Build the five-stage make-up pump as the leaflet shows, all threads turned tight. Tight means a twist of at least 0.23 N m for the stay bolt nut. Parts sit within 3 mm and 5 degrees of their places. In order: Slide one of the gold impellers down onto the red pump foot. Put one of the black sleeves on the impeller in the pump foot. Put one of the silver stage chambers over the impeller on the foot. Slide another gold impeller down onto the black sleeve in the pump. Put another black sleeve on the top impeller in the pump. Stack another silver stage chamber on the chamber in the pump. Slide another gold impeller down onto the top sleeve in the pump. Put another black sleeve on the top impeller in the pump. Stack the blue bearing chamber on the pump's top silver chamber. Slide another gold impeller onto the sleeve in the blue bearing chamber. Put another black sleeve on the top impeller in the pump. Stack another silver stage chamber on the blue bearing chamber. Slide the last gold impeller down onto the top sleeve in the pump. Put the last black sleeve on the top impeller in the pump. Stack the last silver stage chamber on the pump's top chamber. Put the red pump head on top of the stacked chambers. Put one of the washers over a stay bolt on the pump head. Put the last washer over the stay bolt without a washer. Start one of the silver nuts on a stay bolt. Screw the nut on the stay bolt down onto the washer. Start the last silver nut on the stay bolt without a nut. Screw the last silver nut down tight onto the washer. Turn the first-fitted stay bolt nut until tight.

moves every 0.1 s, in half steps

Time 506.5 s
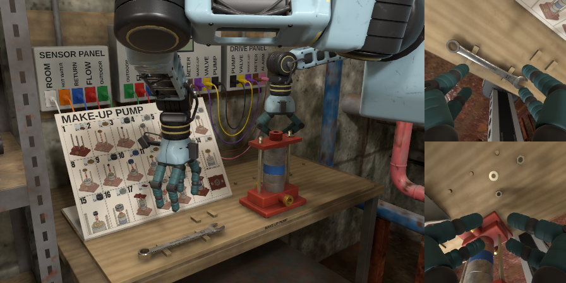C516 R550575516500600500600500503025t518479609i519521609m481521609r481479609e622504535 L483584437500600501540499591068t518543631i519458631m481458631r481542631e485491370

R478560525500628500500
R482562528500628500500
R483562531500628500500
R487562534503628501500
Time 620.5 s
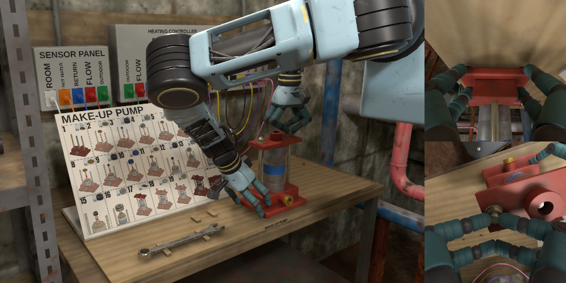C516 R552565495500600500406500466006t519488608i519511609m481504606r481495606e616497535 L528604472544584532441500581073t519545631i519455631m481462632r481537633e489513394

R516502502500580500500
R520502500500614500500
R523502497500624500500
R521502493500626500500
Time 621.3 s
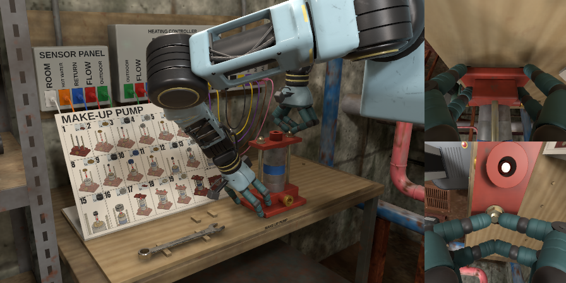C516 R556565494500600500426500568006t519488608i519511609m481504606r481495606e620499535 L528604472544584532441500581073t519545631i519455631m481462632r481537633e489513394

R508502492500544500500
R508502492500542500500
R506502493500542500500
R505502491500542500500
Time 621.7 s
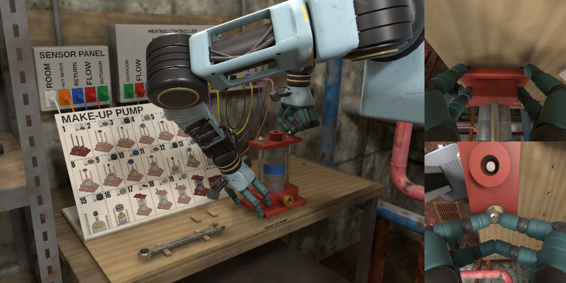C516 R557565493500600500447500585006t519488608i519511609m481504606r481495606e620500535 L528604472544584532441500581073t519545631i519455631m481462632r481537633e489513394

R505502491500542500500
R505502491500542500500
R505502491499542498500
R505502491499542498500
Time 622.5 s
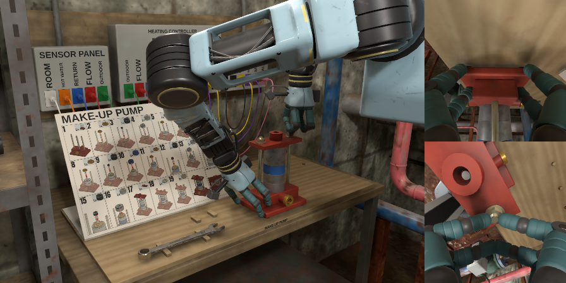C516 R558565491500600500495500600007t519488608i519511609m481504606r481495606e620501535 L528604472544584532441500581073t519545631i519455631m481462632r481537633e489513394

R502502490500542500500
R502502490500542500500
R500502491500542500500
R500502491500544500500e490498498
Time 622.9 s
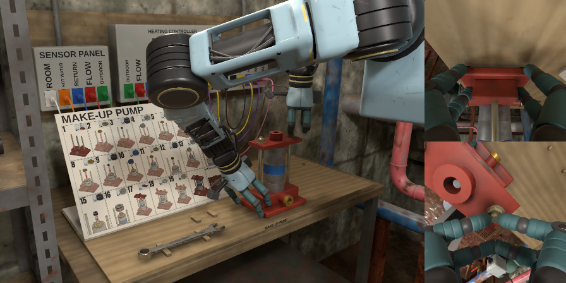C516 R558565490500600500519500598007t519488608i519511609m481504606r481495606e619502535 L528604472544584532441500581073t519545631i519455631m481462632r481537633e489513394

R500502491500544500500
R500502491500544500500
R499502492499542498500
R499502492499542498500
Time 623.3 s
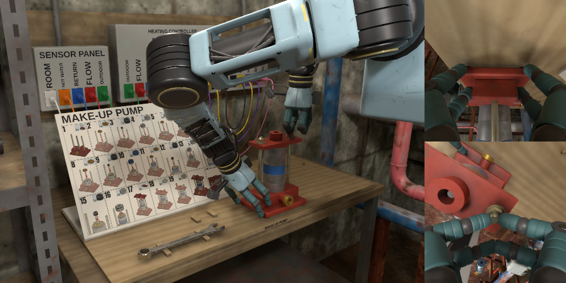C516 R558565489500600500543500590007t519488608i519511609m481504606r481495606e618502535 L528604472544584532441500581073t519545631i519455631m481462632r481537633e489513394

R499502492500540500500
R499502492500534500500
R499502494500526500500
R499502494498520501500
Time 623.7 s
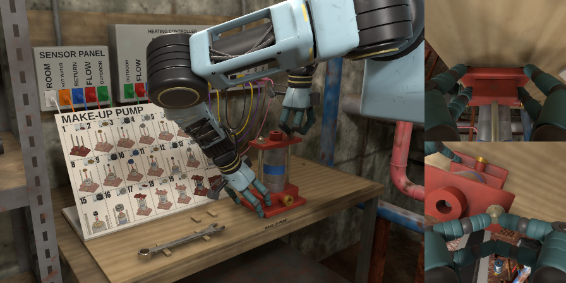C516 R557565488500600500560499580007t519488608i519511609m481504606r481495606e617503534 L528604472544584532441500581073t519545631i519455631m481462632r481537633e489513394

R500502496498516501500
R500502496500516500500
R500502496500514500500
R500502496500516500500
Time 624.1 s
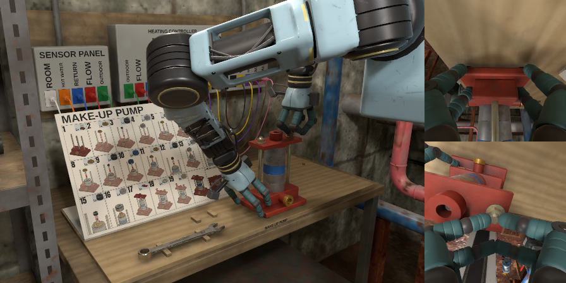C516 R557565488500600500566500575007t519488608i519511609m481504606r481495606e617503534 L528604472544584532441500581073t519545631i519455631m481462632r481537633e489513394

R500502496500514500500
R500502496500516500500
R500502496500516500500
R500502496500516500500
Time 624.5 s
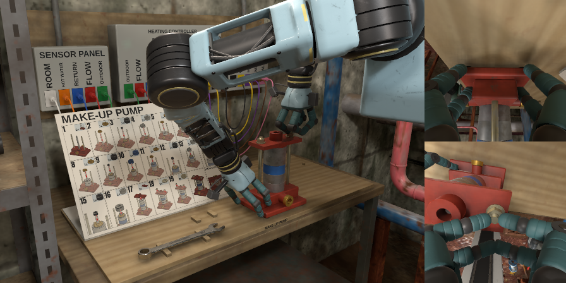C516 R557565487500600500571500570007t519488608i519511609m481504606r481495606e616503534 L528604472544584532441500581073t519545631i519455631m481462632r481537633e489513394

R500502496500514500500
R500502496500514500500
R498502496500516500500
R498502496500516500500
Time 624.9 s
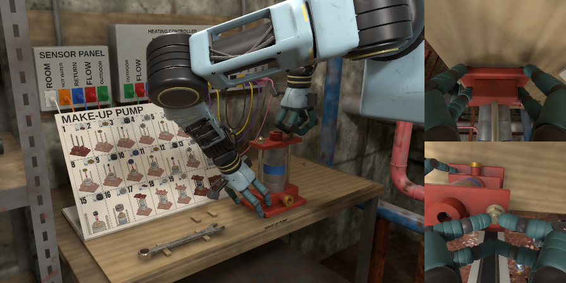C516 R556565487500600500577500564007t519488608i519511609m481504606r481495606e616503534 L528604472544584532441500581073t519545631i519455631m481462632r481537633e489513394

R498502496500516500500
R498500496498516501500
R498500496498516501500
R498502496500516500500
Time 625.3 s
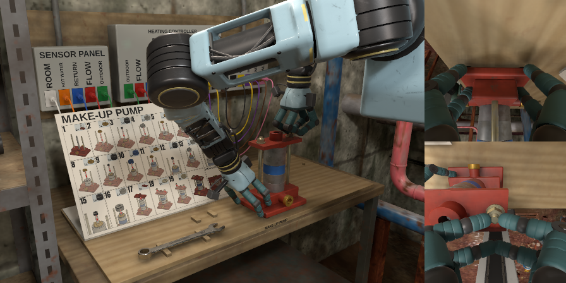C516 R556565487500600500582500557007t519488608i519511609m481504606r481495606e616504534 L528604472544584532441500581073t519545631i519455631m481462632r481537633e489513394

R498502496500516500500
R498502496500516500500
R498502496500516500500
R498502496500516500500
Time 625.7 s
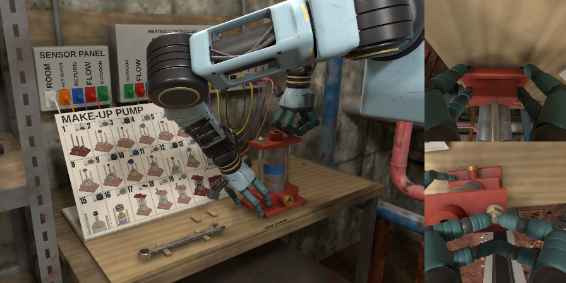C516 R556565487500600500586500550007t519488608i519511609m481504606r481495606e615504534 L528604472544584532441500581073t519545631i519455631m481462632r481537633e489513394

R502500499500498500500
hold
hold
hold
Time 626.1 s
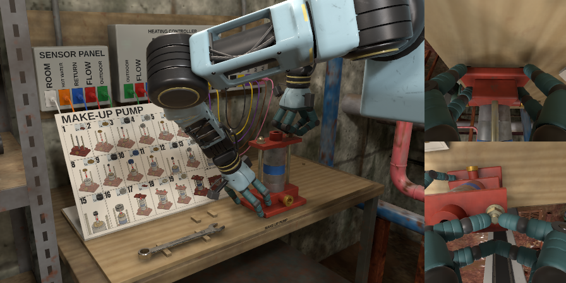C516 R556565487500600500586500551006t519488608i519511609m481504606r481495606e615504534 L528604472544584532441500581073t519545631i519455631m481462632r481537633e489513394

hold
Rt500514489i500480481m500484485r500516485
Rt500506496i500491494m500493495r500507495
R502498499499498503500t500499500i500501500m500501500r500499500
Rt500497500i500503500m500503500r500497500
R502498499500496500500t500494500i500506500m500505499r500495499
R502496499t500494500i500507500m500509500r500492500
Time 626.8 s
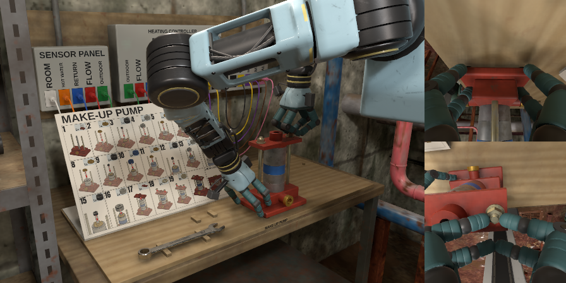C516 R556565487500600500586501552011t519486608i519513609m481507607r481492607e616504534 L528604472544584532441500581073t519545631i519455631m481462632r481537633e489513394

R501480497500500500500t500497500i500504500m500509501r500492501
R498462496500504500500m500507502
R492454491500502500500r500496502
R479458481500498500500
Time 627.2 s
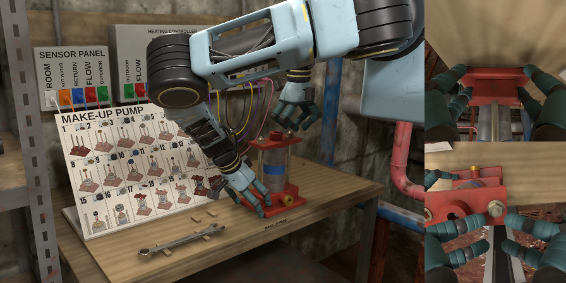C516 R555560486500600500586500551018t519482608i519517609m481516608r481485608e615502534 L528604472544584532441500581073t519545631i519455631m481462632r481537633e489513394

R455470467500490500500m500501501
R433482451500484500500
R417496440500480500500
R413508436501478502500t500500501
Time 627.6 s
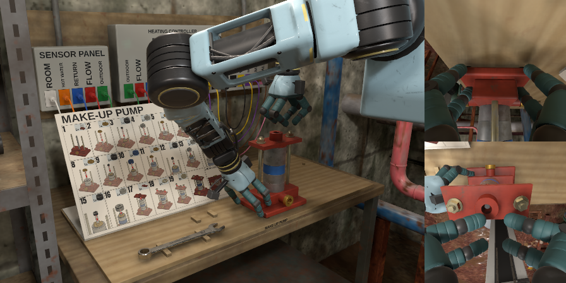C516 R546557480501600500582500558018t519483608i519517609m481517609r481483609e603501530 L528604472544584532441500581073t519545631i519455631m481462632r481537633e489513394

R428520444501482502500
R449524459501486502500
R474520476
R490512491499496503500 L502498499
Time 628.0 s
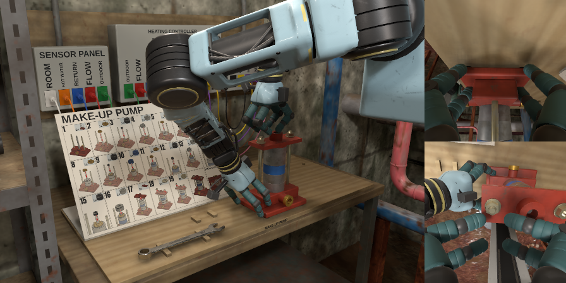C516 R536560472501600500576499565019t519482609i519517609m481517609r481483609e592503524 L528604472544584532441500581073t519545631i519455631m481462632r481537633e489513394

R499504498
hold
hold
R502508499
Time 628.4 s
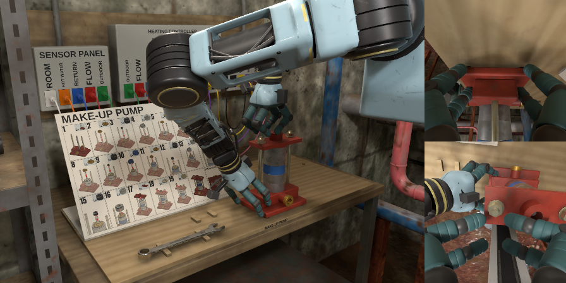C516 R535561472500600500576500565018t519482609i519517609m481517609r481483609e592504524 L528604472544584532441500581073t519545631i519455631m481462632r481537633e489513394

R504518498
R504526498
R504524498
R502516499
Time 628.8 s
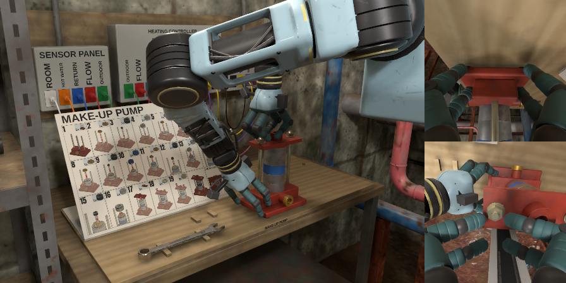C516 R535564472500600500576500565018t519482609i519517609m481517609r481483609e592505523 L528604472544584532441500581073t519545631i519455631m481462632r481537633e489513394

hold
hold
hold
Rt500505500i500495500m500495500r500505500
hold
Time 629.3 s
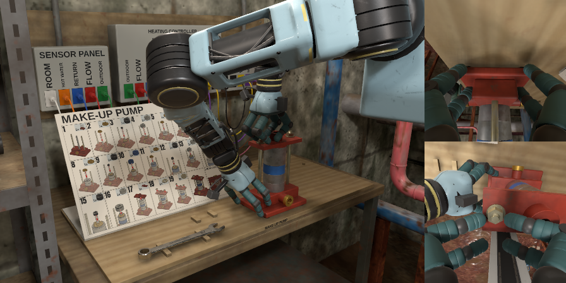C516 R535565472500600500576500565017t519483609i519517609m481516609r481484609e592506523 L528604472544584532441500581073t519545631i519455631m481462632r481537633e489513394

Rt500505500m500495500r500505500
Rt500505500i500495501m500495500r500505500
Rt500502500i500495501m500495500r500505500
Rt500500499i500501500m500495500r500505500
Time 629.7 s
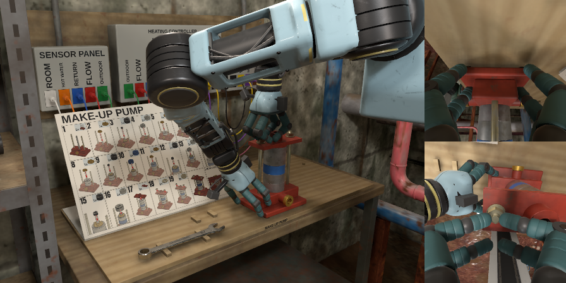C516 R535565472500600500576500565007t519489610i519512609m481510609r481490609e592505523 L528604472544584532441500581073t519545631i519455631m481462632r481537633e489513394

Ri500501500m500495500r500505500
Rt500504497i500495496m500496497r500504497
Rt500511493i500485489m500488489r500512489
Rt500515487i500478479m500481479r500519479
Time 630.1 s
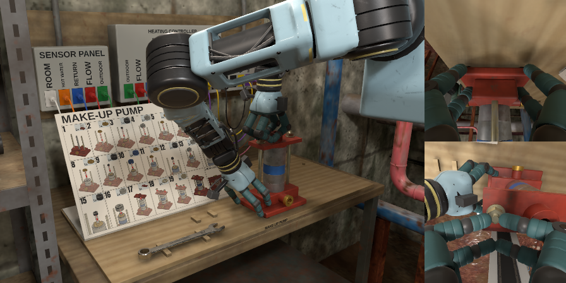C516 R535565472500600500576500565007t519489609i519512609m481506608r481494608e592505523 L528604472544584532441500581073t519545631i519455631m481462632r481537633e489513394

Rt500517484i500476475m500480477r500520477
Rm500482479r500519479
Rm500482480r500518480
hold
Rm500482481
hold
hold
R502502499500502500500
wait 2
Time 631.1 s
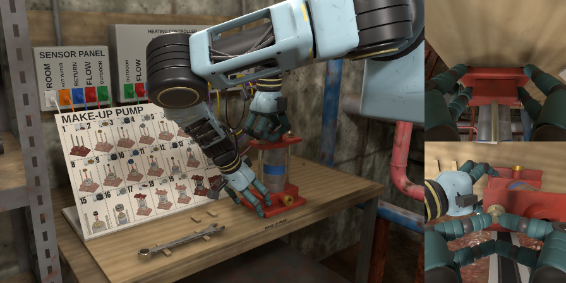C516 R535565472500600500576500565006t519489609i519512609m481504606r481495607e592505523 L528604472544584532441500581073t519545631i519455631m481462632r481537633e489513394

R502504499500506500500
R501504497500516500500
R498504496500528500500
R498504495500538500500
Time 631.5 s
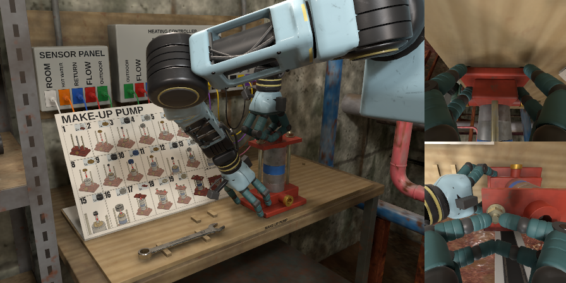C516 R535565472500600500582500557006t519489609i519512609m481504606r481495607e591506523 L528604472544584532441500581073t519545631i519455631m481462632r481537633e489513394

R496504495500542500500
R496504495498544501500
R496504495498544501500
R496504495498544501500
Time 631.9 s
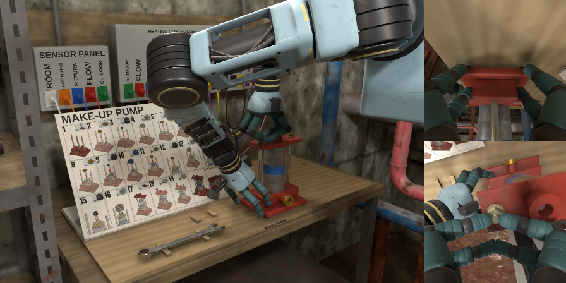C516 R534565471500600500593500536006t519489609i519512609m481504606r481495607e591507522 L528604472544584532441500581073t519545631i519455631m481462632r481537633e489513394

R497504497500544500500
R497504497500544500500
R495504498500544500500
R495504498498544501500
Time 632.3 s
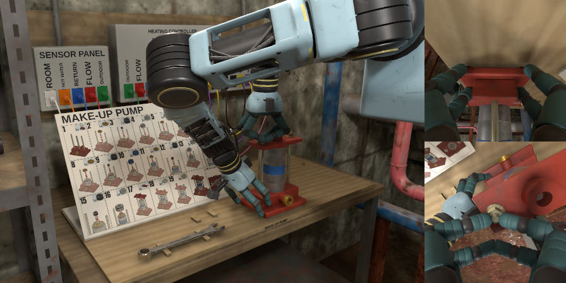C516 R533565471500600501599500512006t519489609i519512609m481504606r481495607e590507522 L528604472544584532441500581073t519545631i519455631m481462632r481537633e489513394

R495504498498542501500
R497504499498534501500
R497504499500526500500
R499504498500520500500
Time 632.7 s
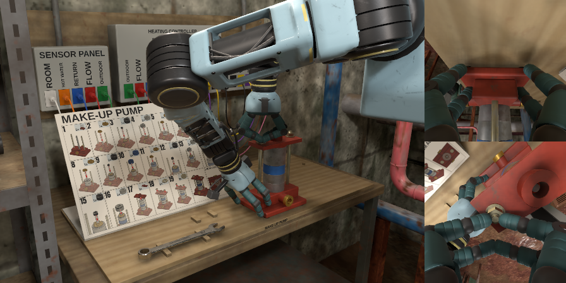C516 R532565471500600501600500494006t519489609i519512609m481504606r481495607e590508521 L528604472544584532441500581073t519545631i519455631m481462632r481537633e489513394

R499504498500518500500
R499504498498516501500
R499504498498516501500
R499504498498516501500
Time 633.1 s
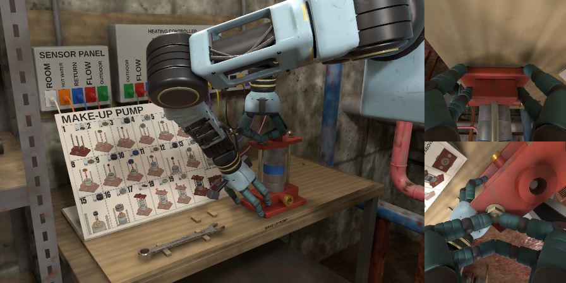C516 R532565471500600500599500487006t519489609i519512609m481504606r481495607e589508521 L528604472544584532441500581073t519545631i519455631m481462632r481537633e489513394

R499504498498516501500
R500504500500516500500
R500504500500516500500
R500504500500516500500
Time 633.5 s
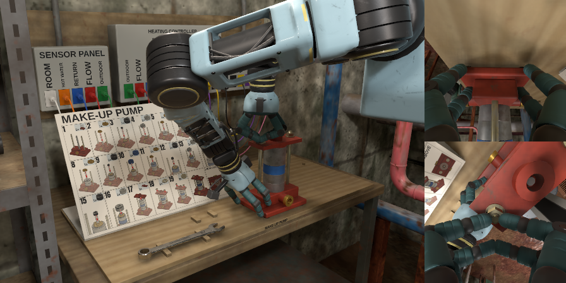C516 R531565471500600501598500478006t519489609i519512609m481504606r481495607e589509521 L528604472544584532441500581073t519545631i519455631m481462632r481537633e489513394

R499504498498516501500
R500504500498516501500
R500504500498516501500
R500504500500516500500
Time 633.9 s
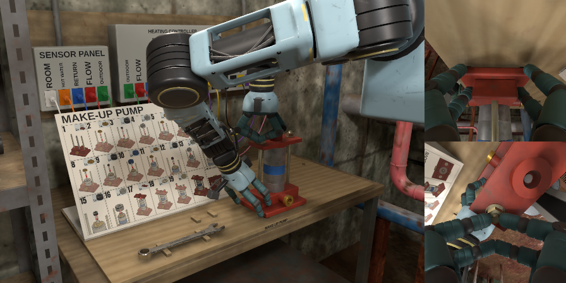C516 R531565471500600500596500471006t519489609i519512609m481504606r481495607e589509520 L528604472544584532441500581073t519545631i519455631m481462632r481537633e489513394

R500504500500516500500
R500504500500516500500
R500504500498516501500
R500504500499516503500
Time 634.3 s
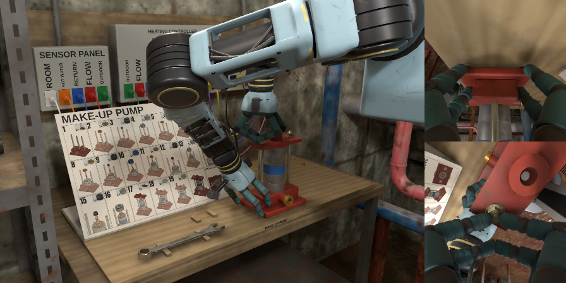C516 R531565471500600500593500463006t519489609i519512609m481504606r481495607e589509520 L528604472544584532441500581073t519545631i519455631m481462632r481537633e489513394

R500502500499518503500
R500504500500518500500
R500504500500518500500
R500504500500516500500
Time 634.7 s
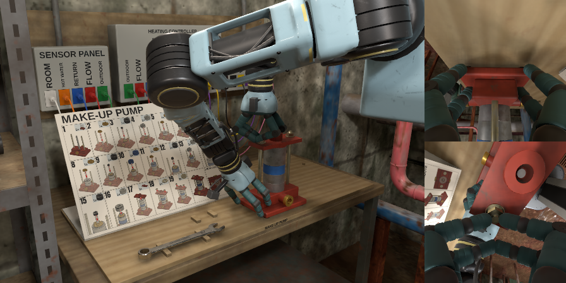C516 R530565471500600500590500455006t519489609i519512609m481504606r481495607e589509520 L528604472544584532441500581073t519545631i519455631m481462632r481537633e489513394

R500502500498516501500
R500502500498516501500
R500504500498516501500
R500504500501516502500
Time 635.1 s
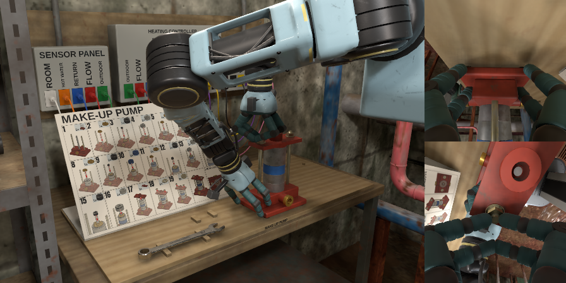C516 R530565472500600500586500449006t519489609i519512609m481504606r481495607e589510520 L528604472544584532441500581073t519545631i519455631m481462632r481537633e489513394

R500504500501518502500
R500504500500518500500
R500504500500518500500
R500502500498516501500
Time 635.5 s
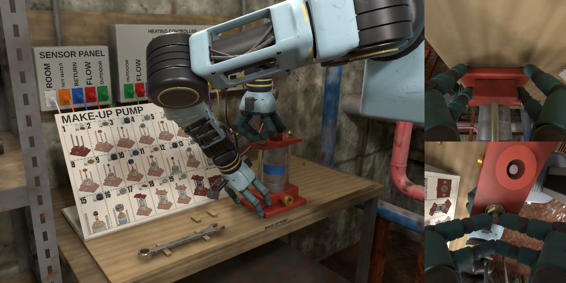C516 R530565472500600500581500442006t519489609i519512609m481504606r481495607e589510520 L528604472544584532441500581073t519545631i519455631m481462632r481537633e489513394

R500502500498516501500
R502500499500498500500
hold
hold
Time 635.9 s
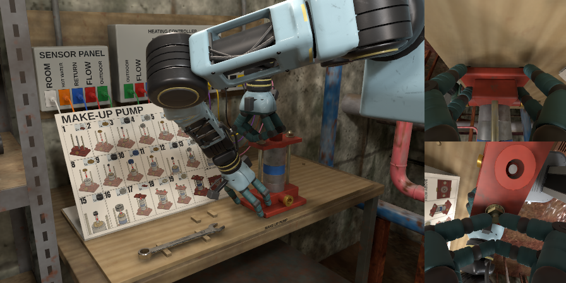C516 R530565472501600500581500442006t519489609i519512609m481504606r481495607e589510520 L528604472544584532441500581073t519545631i519455631m481462632r481537633e489513394

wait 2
Rt500512490i500481484m500486487r500514487 Lm500513499r500486499
R502498499501498502500t500504498i500494496m500496497r500505497 L502498499500498500500m500504500r500496500
Rt500499500i500501500m500501500r500499500 Lt500501500i500499500m500499500r500501500
R502498499501496502500t500496500i500504500m500503500r500497500 L502498499500496500500t500504500i500496500m500497500r500503500
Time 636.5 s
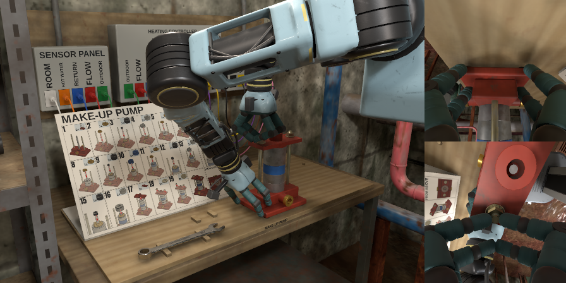C516 R529565472500600501582500442007t519489609i519512609m481506607r481494608e589510520 L528604472544584532440500580074t519545631i519455631m481461632r481539633e489513394

R502498499500496500500t500494500i500506500m500506500r500494500 Lm500496500r500504500
R502496499t500485503i500516503m500518503r500482503 L501496497t500502500
R502480499500500500500t500484506i500516506m500521507r500479507 L491486489500500500500m500497500r500504500
R507460501500504500500i500513505m500518506r500482506 L476472480500504500500m500494499r500506499
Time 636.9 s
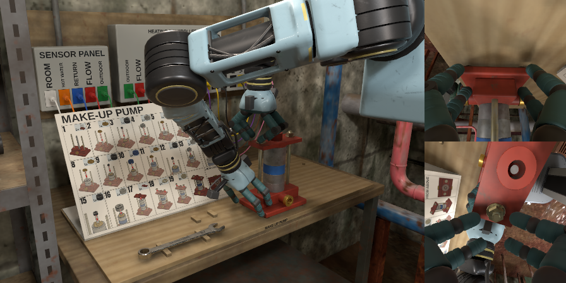C516 R529564472500600500582500443036t519474613i519526613m481522611r481478612e589510520 L527602472543584533440500580080t519548631i519452631m481457632r481542633e489512393

R520446511m500511504r500489504 L457452466r500506499
R537444525 L441434456497504503500
R559446546t500499500i500501500 L432420449491502510500r500503499
R582448562 L431412447486500519500
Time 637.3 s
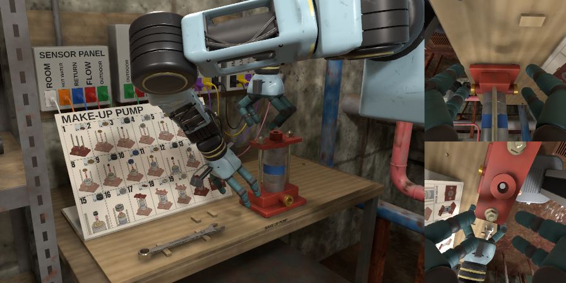C516 R535554477500600500581501442044t519470615i519530614m481530614r481471614e593506524 L517592464541586530441500581080t519548631i519452631m481453632r481547632e486506384

R596450576r500499500 L435412450482500523500
R605450581 L441418454480500524500
R606452582 L451434463485500520500
R606450582 L463452470489500514500
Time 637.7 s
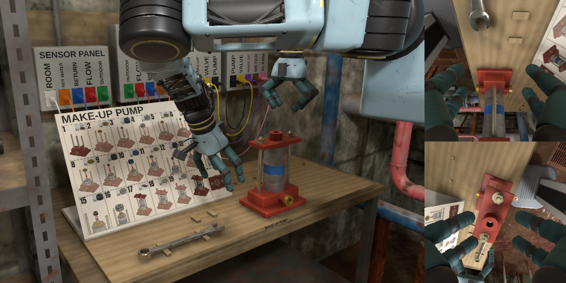C516 R552546490499600500581501442044t519470614i519530614m481530614r481470614e611502533 L507579457530593523441499580080t519548631i519452631m481453631r481548631e485494377

R602452580499500498500 L479472481
R596456574 L490486491
R581464561
R561472545
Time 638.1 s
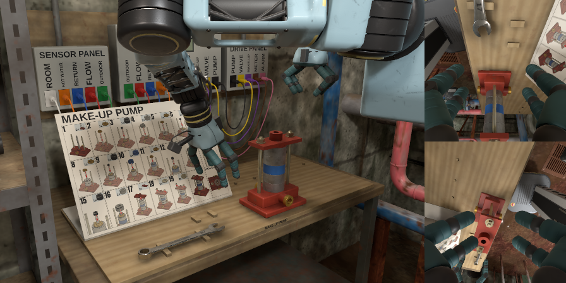C516 R566540501499600500581501442044t519470614i519530614m481530614r481470614e633498536 L504577455528594521441500580080t519548631i519452631m481453631r481548631e485492375

R538484527
hold
hold
R502498499
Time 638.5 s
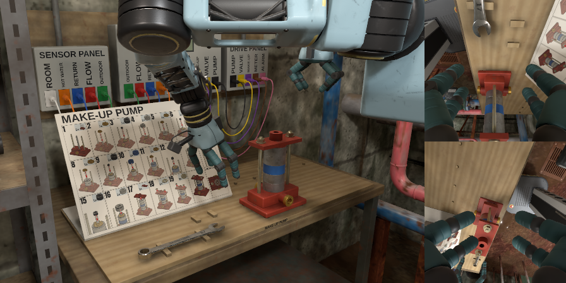C516 R570538504500600500581500442044t519470614i519530614m481530614r481470614e639497536 L504577456528594521441500580080t519548631i519452631m481453631r481548631e485492375

hold
hold
hold
hold
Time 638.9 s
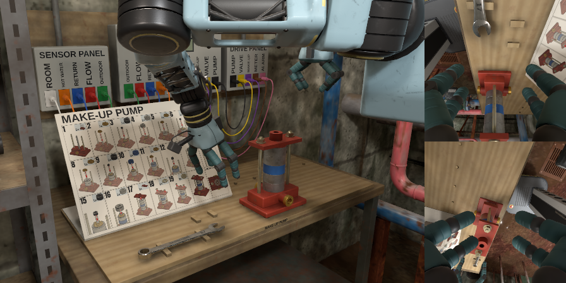C516 R570538504500600500581500442044t519470614i519530614m481530614r481470614e639497536 L504577456528594521441500581080t519548631i519452631m481453631r481548631e485492375

hold
hold
hold
hold
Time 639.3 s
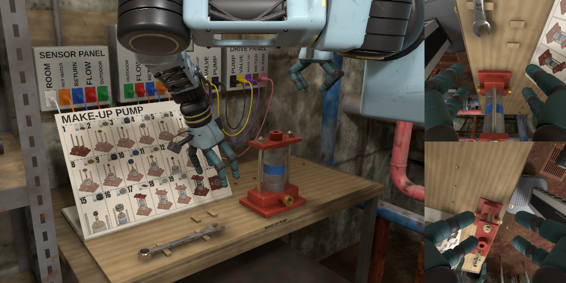C516 R570538504500600500581500442044t519470614i519530614m481530614r481470614e639497536 L504577456528594521441500580080t519548631i519452631m481453631r481548631e485492375

done
